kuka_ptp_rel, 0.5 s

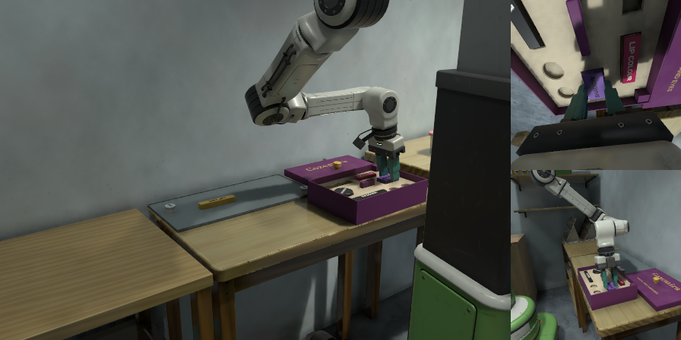R joints -21 50 101 103 -47 -78 -9, 601 -316 67, 5 -22 -97, 98 21 0, 32. Torso joints 484. Base. Camera -523 523 535, 89 -33 -31, -36 -93 -2

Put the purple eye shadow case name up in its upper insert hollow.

PTP_REL {A1 -0.07, A2 -0.20, A3 0.02, A4 -0.67, A5 -0.45, A6 0.35, A7 0.56}
GRIP(42.2)
